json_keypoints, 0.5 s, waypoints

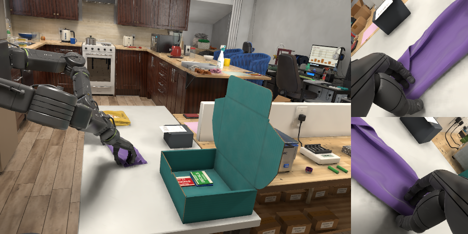R 544 -82 793, 2 1 -100, 96 29 2, 27, tips 13 20 105, 18 59 105, 3 59 105, -11 60 102, -23 61 92. L 497 97 793, 2 0 -100, -99 -14 -2, 28, tips 12 -19 105, 17 -60 105, 3 -59 105, -11 -60 102, -23 -61 92. Base. Camera 432 -1029 1302, 30 90 -31, 96 -28 9
{"right": {"points": [541.7, -83.1, 912.9, 521.7, -89.3, 792.4, 566.2, -75.7, 793.3], "thumb": [12.7, 19.9, 104.6], "index": [17.5, 58.9, 105.2], "middle": [3.4, 59.1, 104.9], "ring": [-10.5, 59.6, 102.3], "little": [-23.1, 61.2, 92.1]}, "left": {"points": [495.1, 97.4, 913.0, 473.6, 94.0, 792.6, 520.9, 100.6, 793.5], "thumb": [12.4, -19.0, 104.6], "index": [17.4, -59.5, 105.5], "middle": [3.1, -59.2, 105.1], "ring": [-10.7, -59.9, 102.2], "little": [-22.7, -61.3, 91.6]}, "base": [0.0, 0.0, 0.000]}

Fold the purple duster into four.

{"right": {"points": [538.8, -84.5, 911.1, 528.7, -87.6, 790.9, 552.7, -80.2, 791.3], "thumb": [14.3, 38.0, 99.7], "index": [17.5, 50.0, 103.2], "middle": [3.4, 54.0, 103.7], "ring": [-10.5, 53.6, 102.3], "little": [-23.1, 55.2, 92.1]}, "left": {"points": [491.6, 96.9, 911.2, 474.7, 94.2, 790.9, 512.6, 99.4, 791.5], "thumb": [13.3, -27.9, 103.3], "index": [17.4, -54.4, 104.7], "middle": [3.1, -57.0, 105.0], "ring": [-10.7, -52.8, 102.2], "little": [-22.8, -54.2, 91.6]}, "base": [0.1, -0.2, 0.000]}
